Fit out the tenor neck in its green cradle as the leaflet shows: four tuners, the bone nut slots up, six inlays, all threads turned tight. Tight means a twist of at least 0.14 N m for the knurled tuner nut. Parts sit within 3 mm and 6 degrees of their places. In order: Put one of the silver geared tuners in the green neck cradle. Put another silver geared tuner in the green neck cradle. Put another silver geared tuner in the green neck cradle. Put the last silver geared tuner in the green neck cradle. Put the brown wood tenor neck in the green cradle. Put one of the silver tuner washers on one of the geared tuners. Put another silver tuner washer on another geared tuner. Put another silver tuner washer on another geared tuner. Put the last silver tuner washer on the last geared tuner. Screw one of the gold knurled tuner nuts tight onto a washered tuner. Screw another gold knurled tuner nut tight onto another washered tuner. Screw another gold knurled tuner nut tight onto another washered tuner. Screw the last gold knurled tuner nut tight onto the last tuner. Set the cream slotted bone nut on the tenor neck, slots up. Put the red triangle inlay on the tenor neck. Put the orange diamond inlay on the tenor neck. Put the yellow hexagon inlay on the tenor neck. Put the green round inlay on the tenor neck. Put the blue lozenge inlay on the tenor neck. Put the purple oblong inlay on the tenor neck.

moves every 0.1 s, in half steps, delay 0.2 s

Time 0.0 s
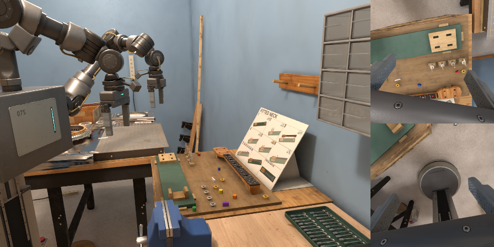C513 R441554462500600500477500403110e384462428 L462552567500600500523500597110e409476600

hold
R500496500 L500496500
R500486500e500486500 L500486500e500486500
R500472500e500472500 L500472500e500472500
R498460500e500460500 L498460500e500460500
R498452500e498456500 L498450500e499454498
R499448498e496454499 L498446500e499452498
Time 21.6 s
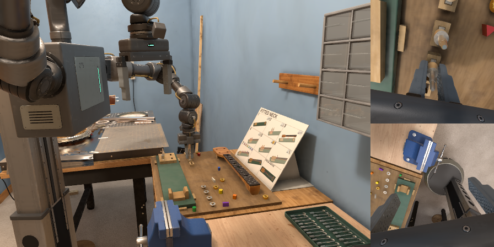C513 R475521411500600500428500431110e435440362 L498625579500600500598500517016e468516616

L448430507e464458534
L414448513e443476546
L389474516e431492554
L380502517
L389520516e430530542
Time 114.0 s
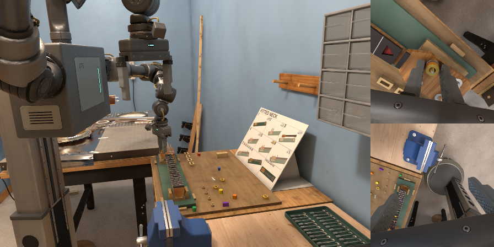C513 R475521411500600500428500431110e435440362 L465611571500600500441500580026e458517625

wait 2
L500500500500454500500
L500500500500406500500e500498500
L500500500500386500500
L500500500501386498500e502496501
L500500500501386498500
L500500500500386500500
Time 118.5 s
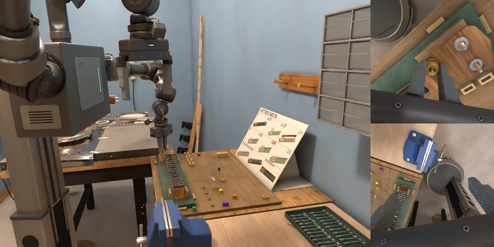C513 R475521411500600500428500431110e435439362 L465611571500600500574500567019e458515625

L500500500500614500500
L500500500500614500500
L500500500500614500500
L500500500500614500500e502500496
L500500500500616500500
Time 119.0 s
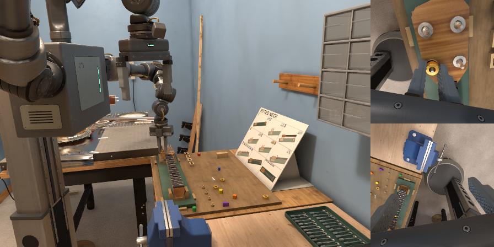C513 R475521411500600500428500431110e435440362 L465611571500600500595500469019e458516625

L500500500500614500500
L500500500501614498500e504496497
L500500500501614498500
L500500500500616500500
L500500500500614500500
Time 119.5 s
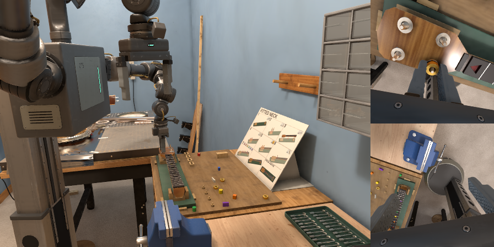C513 R475521411500600500428500431110e435440362 L465611571500600500520500402019e458516625

L500500500500616500500
L500500500500616500500e501502498
L500500500500616500500
L500500500500614500500
L500500500500614500500e502496501
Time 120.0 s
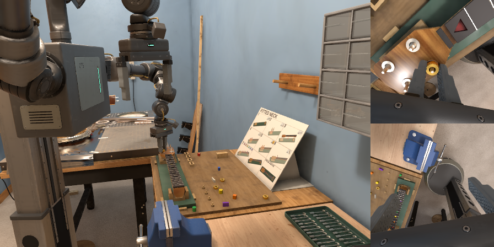C513 R475521411500600500428500431110e435440362 L464611571500600500425500434019e458516625

L500500500500614500500
L500500500500614500500
L500500500500616500500
L500500500498614499500e498496499
L500500500498606499510
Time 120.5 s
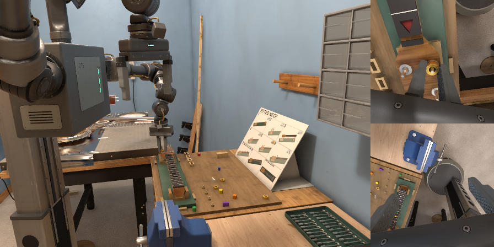C513 R475521411500600500428500431110e435440362 L464611571500600500405499531019e458517625

L500500500500570500507
hold
L500500500500504500500
hold
L500500500
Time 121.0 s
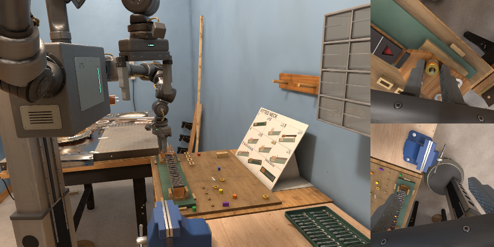C513 R475521411500600500428500431110e435440362 L465611571500600500441500581026e458516625

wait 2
L500500500500454500500
L500500500500406500500
L500500500500386500500
L500500500500386500500e504494497
L500500500500384500500
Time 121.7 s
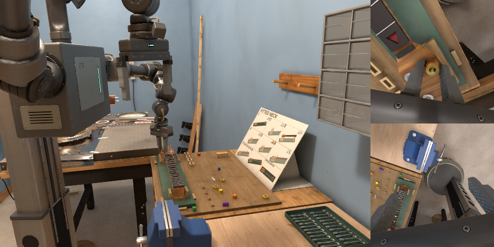C513 R475521411500600500428500431110e435440362 L465612571500600500413500549026e458517625

L500500500500386500500
L498500499500386500500
L500498500500384500500
L500500500500386500500e504494497
L500500500500386500500
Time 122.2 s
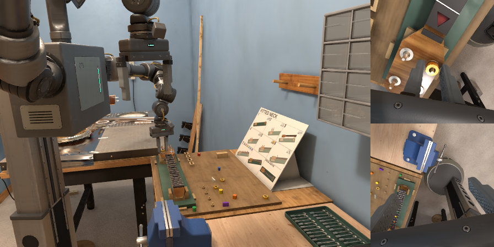C513 R475521411500600500428500431110e435440362 L465612571500600500414500449026e458517625

L500500500501386498500
L500500500500384500500
L500500500500384500500
L500500500500386500500e503498499
L498500499500386500500
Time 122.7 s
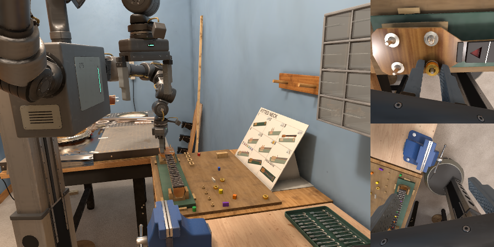C513 R475521411500600500428500431110e435440362 L465612571500600500502500400026e458516625

L500498500500386500500
L500498500500384500500
L500500500500386500500e504496497
L500500500500386500500
L500500500500384500500
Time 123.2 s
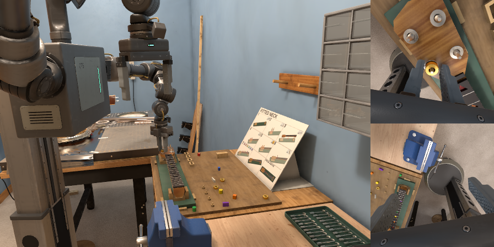C513 R475521411500600500428500431110e435440362 L465611571500600500587500451026e458516625

L498500499499386502500
L500500500500386500500e502498501
L500500500500386500500
L500500500500384500500e503496499
L498500499500384500500
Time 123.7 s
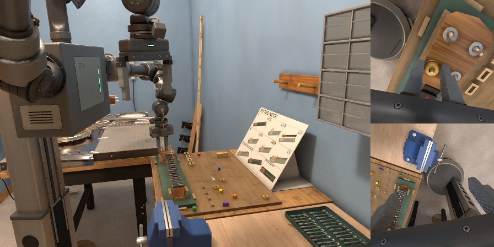C513 R475521411500600500428500431110e435440362 L465612571500600500586500551026e458516625

L500500500500392500500
L500500500500432500500
L500500500500474500500
hold
L500500500500500500474
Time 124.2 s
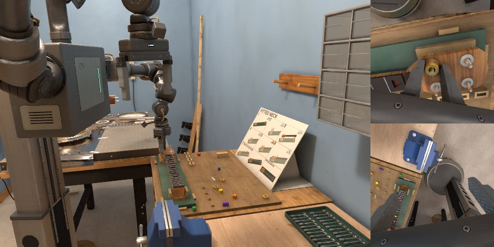C513 R475521411500600500428500431110e435440362 L465612571500600500521500598026e458516625

hold
hold
hold
hold
hold
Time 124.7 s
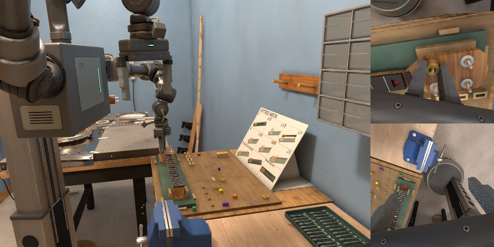C513 R475521411500600500428500431110e435440362 L465612571500600500520500598019e458516625

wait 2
L500500500500542500500e503494499
L500500500500584500500
L500500500500600500500
L500500500500600500500
L500500500500600500500
L500500500500602500500e502496501
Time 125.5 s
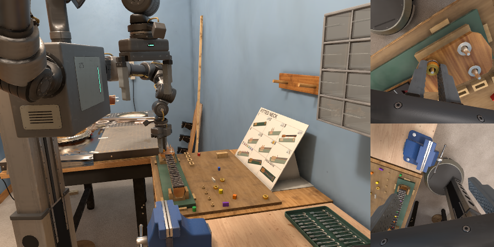C513 R475521411500600500428500431110e435440362 L465612571500600500563500578018e458516625

L500500500500602500500
L500500500500602500500
L500500500500600500500
L500500500500600500500
L500500500500600500500e503496499
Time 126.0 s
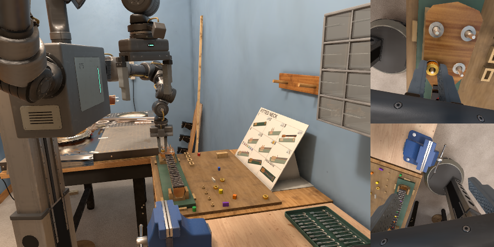C513 R475521411500600500428500431110e435440362 L465612571500600500600500496018e458516625

L500500500501602498500
L500500500501602498500
L500500500500600500500
L500500500500582500500
L500500500500566500500
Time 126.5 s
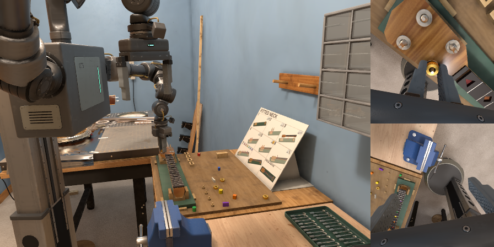C513 R475521411500600500428500431110e435440362 L465612571500600500557500418018e458516625

L500500500500556500500e504496497
L500500500500554500500
L500500500500554500500
L500500500500556500500
L500500500500556500500
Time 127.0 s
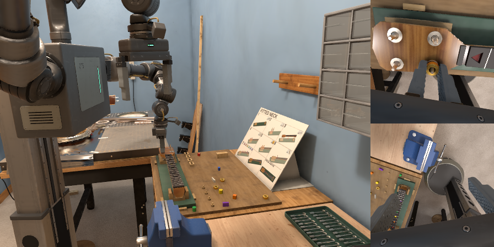C513 R475521411500600500428500431110e435440362 L465612571500600500504500400018e458516625

L500500500501554498500
L500500500501554498500
L500500500500556500500e501498498
L500500500500556500500
L500500500500554500500
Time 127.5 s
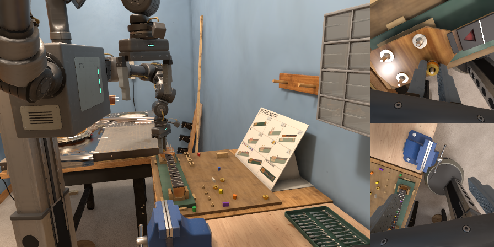C513 R475521411500600500428500431110e435440362 L464612571500600500450500413018e458517625

L500500500500540500500
L500500500500526500500
L500500500500520500500
L500500500500520500500
L500500500500518500500
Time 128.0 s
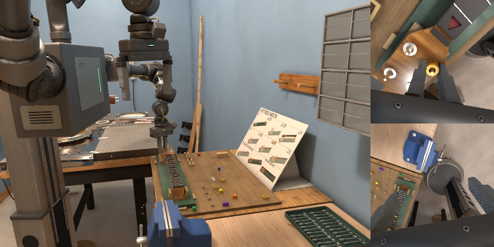C513 R475521411500600500428500431110e435440362 L465612571500600500421500439019e458517625

L500500500500520500500
L500500500500532500500
L500500500500546500500e504494497
L499500502500540500500
L500500500500488500500
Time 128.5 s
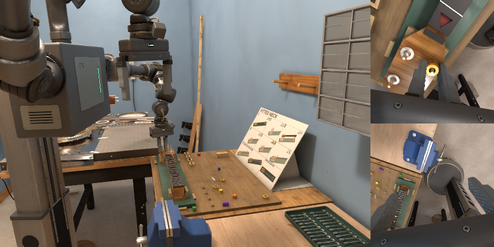C513 R475521411500600500428500431110e435440362 L465612571500600500410500457018e457517625

L500500500500472500500
hold
hold
hold
L500500500500512500500
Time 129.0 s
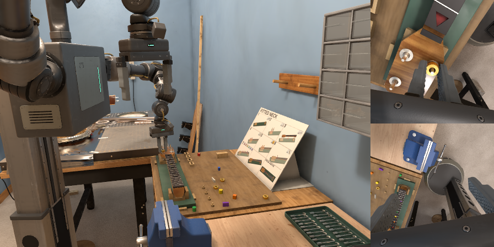C513 R475521411500600500428500431110e435440362 L465612571500600500408500460018e458516625

L500500500500522500500
L500500500500528500500
L500500500500530500500
L500500500500530500500
L500500500500530500500
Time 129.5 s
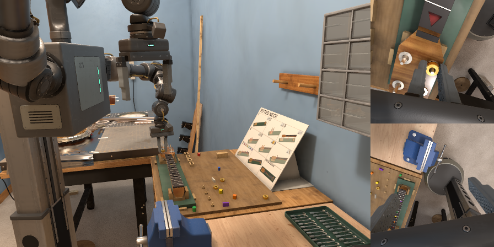C513 R475521411500600500428500431110e435439362 L465612571500600500404500471019e458517625

L500500500500530500500
L500500500500530500500
L500500500500528500500
L500500500500528500500
L500500500500528500500
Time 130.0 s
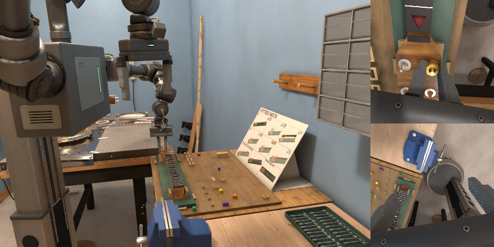C513 R475521411500600500428500431110e435439362 L465612571500600500400500501018e457517625

L500500500500530500500
L500500500500530500500
L500500500500528500500
L500500500500518500500
L500500500500508500510
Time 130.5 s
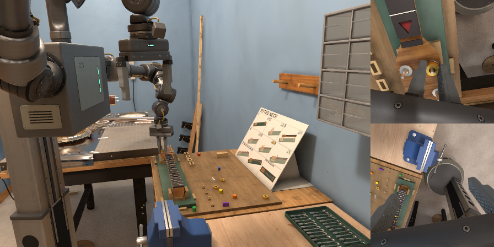C513 R475521411500600500428500431110e435439362 L465612571500600500403500526019e457517625

L500500500500502500507
hold
hold
hold
hold
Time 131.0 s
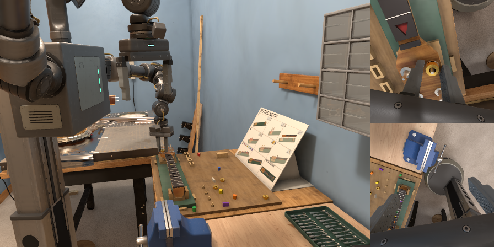C513 R475521411500600500428500431110e435439362 L465612571500600500405500531026e457517625

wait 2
L500478500500498500500
L502458496500492500500
L512446488500472500500
L525444479500452500505e534444478
L545452466500438500500e551444462
L561466455500430500500e559462450
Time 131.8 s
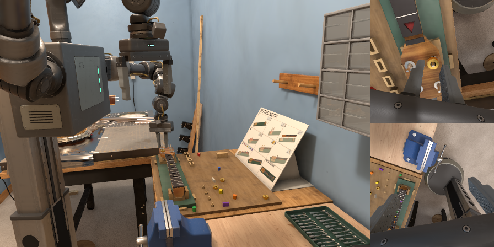C513 R475521411500600500428500431110e435439362 L465605570500600500403500523026e458513625

L567482447500428500500e559482444
L569492446500428500500e557486445
L572500445500428500500
L573504443500430500500
L571512443500432500500
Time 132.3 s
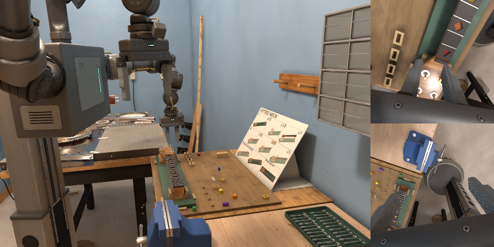C513 R476521411500600500428500431110e435440362 L480597558500600500407500462031e472504613

L573514443500434500500
L572518445501434498500
L572522445499434497500
L572526445499434497500
L571528447500434500500
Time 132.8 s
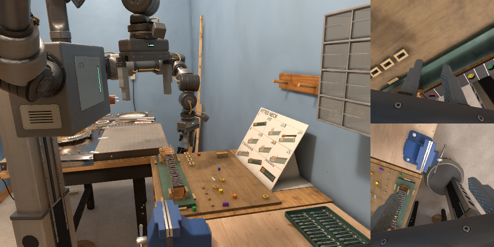C513 R475521411500600500428500431110e435439362 L500600543500600500447500415031e485506596

L569532446500434500500
L567536447501434498500
L566540449499434497500
L565546451499432497500
L557552458501434498500
